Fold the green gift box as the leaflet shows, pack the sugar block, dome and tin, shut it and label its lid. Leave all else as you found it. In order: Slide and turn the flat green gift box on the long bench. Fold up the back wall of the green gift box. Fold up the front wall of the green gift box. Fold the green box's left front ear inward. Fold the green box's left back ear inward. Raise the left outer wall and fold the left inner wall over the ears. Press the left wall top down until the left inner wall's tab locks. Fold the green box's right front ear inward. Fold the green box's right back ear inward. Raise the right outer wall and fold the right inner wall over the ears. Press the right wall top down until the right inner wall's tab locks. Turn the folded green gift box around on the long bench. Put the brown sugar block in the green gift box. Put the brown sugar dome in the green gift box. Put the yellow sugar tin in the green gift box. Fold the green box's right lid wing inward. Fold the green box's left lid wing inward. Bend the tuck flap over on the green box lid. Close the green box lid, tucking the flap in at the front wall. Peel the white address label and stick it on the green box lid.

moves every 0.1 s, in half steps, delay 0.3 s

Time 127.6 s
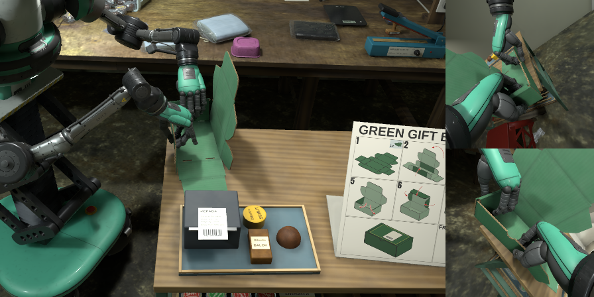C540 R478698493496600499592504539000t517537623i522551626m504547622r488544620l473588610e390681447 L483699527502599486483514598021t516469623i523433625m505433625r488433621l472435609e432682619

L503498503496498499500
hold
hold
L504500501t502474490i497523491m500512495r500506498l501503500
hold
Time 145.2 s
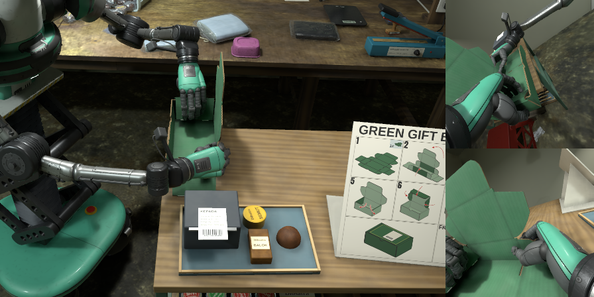C540 R506699487522542588595471491000t523542622i521553626m506549626r488547620l474548609e391687459 L483697527502599488483512598043t515482624i521425625m504423625r488424621l472424610e433681619

R502502501t499498500i499501500m501502500r500502500l499502500 Lt500497500
Rt499497500i500501499r500502500l499502500 Lt500498500i500500501
Rt497493501i500509500m501507500r500507500l498507501 L501500498t500499500m500499501
Rt495486502i500517500m500512499r500513501l497518501 Lt499500500i500499500
R500498497499502502500t494481502i500516499m499515499r500517501l498530499 Lt499499500i500501499m500501500l500502500
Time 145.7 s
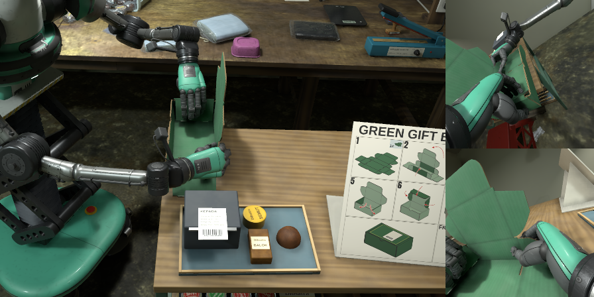C540 R506699487521543588596472491000t524540622i521555626m506552626r488549621l476549608e391687459 L483697527502599489483512598038t515479624i521428625m504425625r488425621l472427610e433681619

R501492490495512509500t495481502i500513499m500517500r500519501l499520500e481502473 Li500501500
R500486482494524516500t496489501m499513500l500512500e467500447 Lt500499500
R498482475493530518500t497497500m499508500r500509500l500503500e465496443
R496476468491532519500e473492452
R498470453485532524500
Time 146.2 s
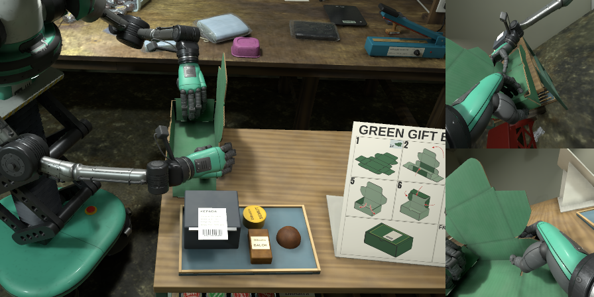C540 R506699486523545586596475488036t518520624i521573625m506569625r488568622l473576609e389687457 L483697527502599488483512598038t515479624i521427625m504425625r488425621l472429610e433681619

R500468445477532530500m499500500
R494468455472532532500
R483474477471532533500
R467478495471526530500
R452478509473512525500
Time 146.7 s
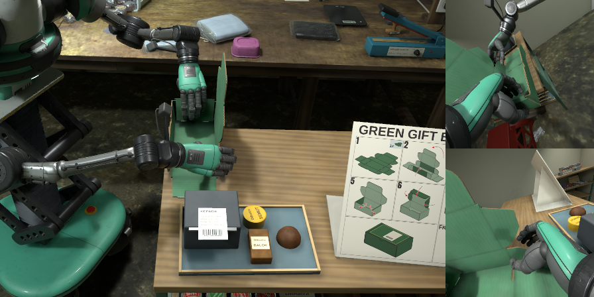C540 R507693475535561571592490463045t515517624i521577625m504577625r488577622l473579609e384684444 L483697527502599488483512598038t515479624i521427626m504425625r488425621l472429610e433681619

R448480521477486517500
R451482529480462514500
R454484537480450511500
R455486543478450510500
R455486549471456512500
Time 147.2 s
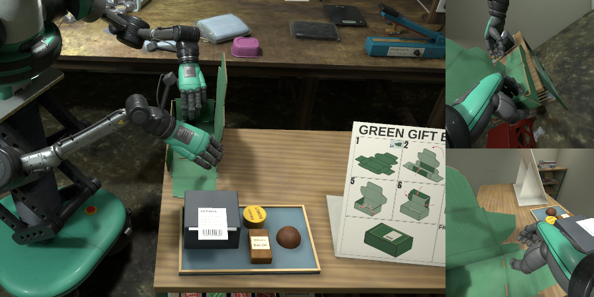C540 R497688473527583548587499451045t515517624i521577625m504577625r488577622l473579609e386679440 L483697527502599488483512598038t515479624i521427626m504425625r488425621l472429610e433681619

R455488551463462513500
R457490555460464513500
R457492558458464511500
R458494561460464510500e539462507
R459496557462468510500e537460509
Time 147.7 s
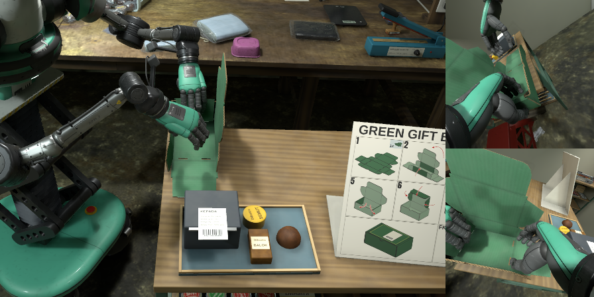C540 R485684483501595532599502489045t515517624i521577625m504577625r488577622l473579609e389673437 L483697527502599489483512598038t515479624i521427626m504425625r488425621l472429610e433681619

R474498536475480507500
hold
R499500502
hold
hold
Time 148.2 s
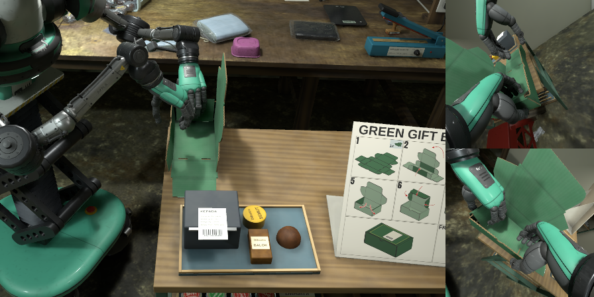C540 R474683495489599498598512515045t515517624i521577625m504577625r488577622l473579609e398665439 L483697527502599489483512598038t515479624i521427626m504425625r488425621l472429610e433681619

hold
R499498502
R497496503
R496496505
hold
hold
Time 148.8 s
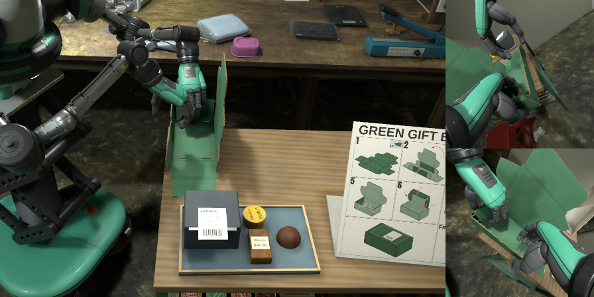C540 R474683496488599498598512515045t515517624i521577625m504577625r488577622l473579609e398665439 L483697527502599489483512598038t515479624i521427626m504425625r488425621l472429610e433681619

hold
R498526499500498503500t500504500i500496500m500495500r500495500l499494500
R498548499t500505500i500495500
R498556499500500503500m500495500r500495500l500494500
R502544501500500503500t500504500i500495500m500494500r500495500l500494500
R503538503t500503500i500495500m500495500r500495500l500494500
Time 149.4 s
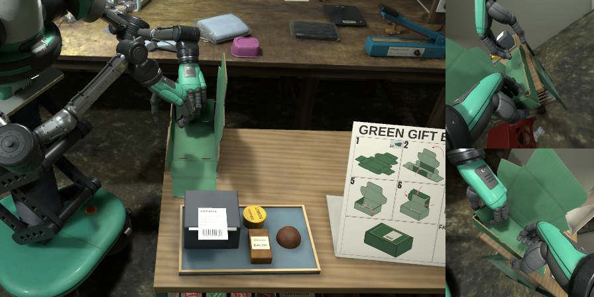C540 R473684496488599498598513516043t515518624i521576625m504575626r488576622l473578609e398665439 L483697527502599489483512598038t515479624i521427626m504425625r488425621l472429610e433681619

R507530504499500502500t500503500i500495500m500494500r500495500l500495500
R504518501t500504500i500495500m500494500r500495500l500495500
R502506501t500504500i500495500m500494500r500495500l500495500
Rt500504500i500495500m500494500r500495500l500495500
Rt500504500i500495500m500494500r500495500l500496500
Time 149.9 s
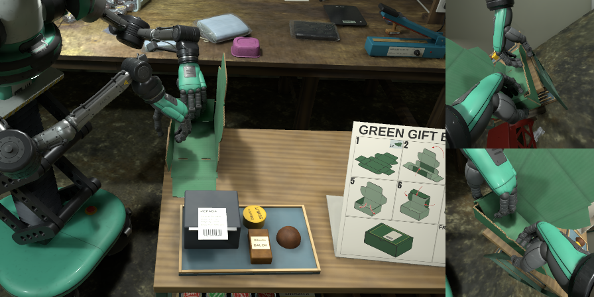C540 R474696496485599497598515516028t515524624i521568625m504566626r488567622l472568609e396669440 L483697527502599489483512598038t515479624i521427626m504425625r488425621l472429610e433681619

Rt500504500i500495500m500494500r500495500l500496500
Rt500504500i500495500m500494500r500495500l500496500
Rt500505500i500495500m500499499r500495500l500496500
Rt500505500i500495500r500495500l500496500
Rt499505500i500494500r500495500l500496500
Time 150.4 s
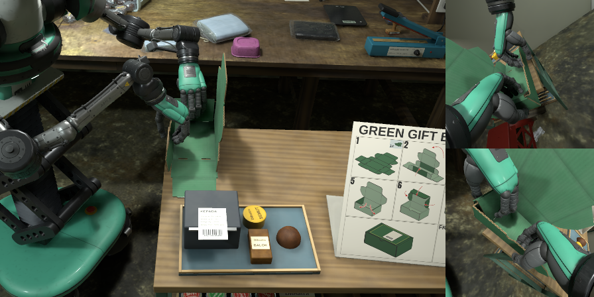C540 R474697496485599497598515516014t515530624i521560625m504557626r488559622l472561609e396670441 L483697527502599489483512598038t515479624i521427626m504425625r488425621l472429610e433681619

Rt499505500i500500499l500496500
R503500500t500505500i500501499
R506500500t501506498i500494498m500499500r500497500l500496500
R510500501t502517493i499485496m501496498
R510502501t504528486i499479492m501492496
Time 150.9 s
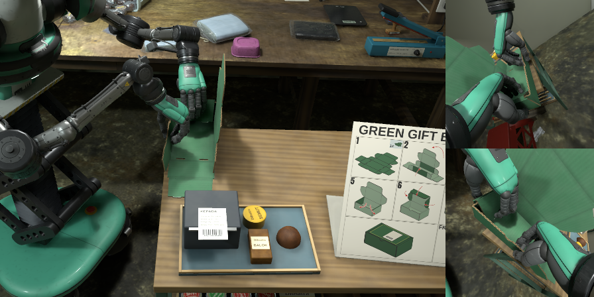C540 R474697496485599497598515516004t515536625i521555626m504556625r488551622l472554609e396670441 L483697527502599489483512598038t515479624i521427626m504425625r488425621l472429610e433681619

R507506501t504532483i498479490m501492496r501495497
R503510500i500478490r501494497
R503512500501500498500m500495498
R502516501t504531484i498479490r501496498
Rr501496498 Lt501500500
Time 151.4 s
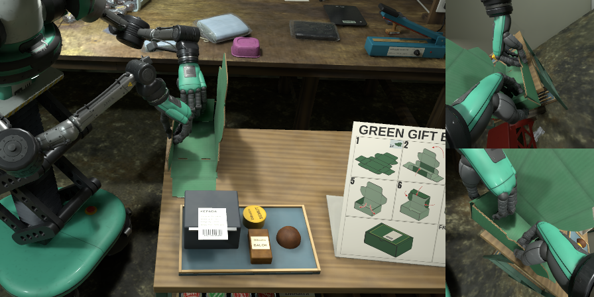C540 R476697496485599497598515516000t515540624i520553626m505552623r488549622l472550609e397669442 L483697527502599489483512598038t515479624i521427626m504425625r488425621l472429610e433681619

R500516500
R500516500499500502500
hold
Lt500499500
hold
L503500500
R500518500 L511502496507508501500
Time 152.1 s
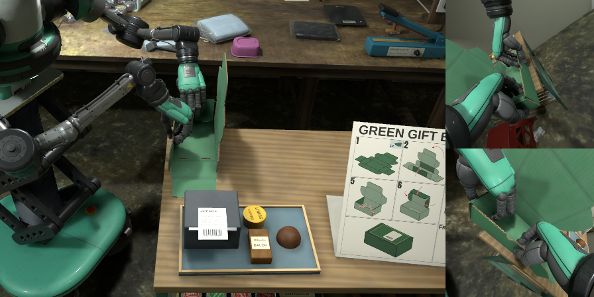C540 R477697496487599497598513516000t516539624i521552626m505551623r488548621l472550609e396670441 L483697527502599489483512598038t515479624i521427626m504425625r488425621l472429610e433681619

R500520500 L518502492514516502500
R500522500 L523502488520518501500
L522502487517518502500
R500524500 L516502490511512502500
hold
hold
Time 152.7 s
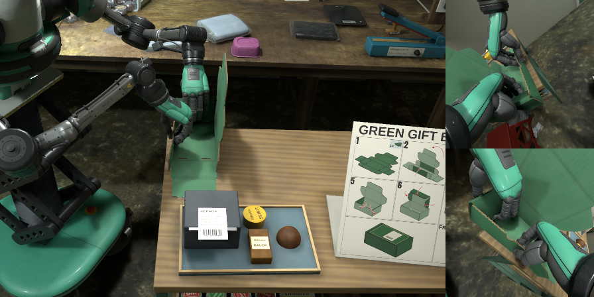C540 R477697496487599497598513516000t516539624i521552626m505550623r488548621l472550609e396670441 L486697526500600499493501600040t516482625i521427626m504425625r488425621l472429610e439679614

hold
L504506501498500499500t498492499i500501499
L503510505t499481496i500507498m500504499r500501500
L503512508497500500500t501468491i499514496m500507498r500503500
L502512507t503462486i499519495m500509498r500505499
L502510504494500500500
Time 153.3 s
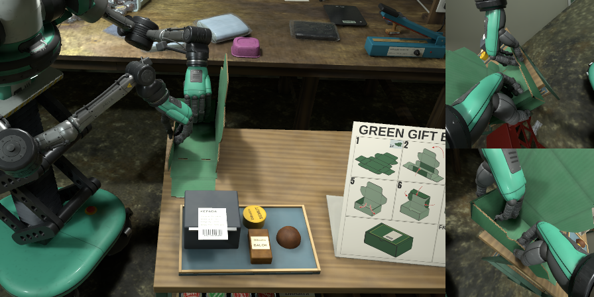C540 R477697496487599498598513516000t516539624i521552626m505550623r488548621l472550609e396670442 L487698525500600502497498600041t517483625i521428625m504425625r488425621l472429610e442678611

L503506500t502469487i500510497m500506499r500504499l500503500
L503504497494500500500t503472489i500507498m500505499l500505500
L501502496i500507498m500505499r500502500l500505500
L498502496494500500500t503474489i500509498m500504500r500502500l500505500
L500500494i500511497m500504500r500502500l501504500
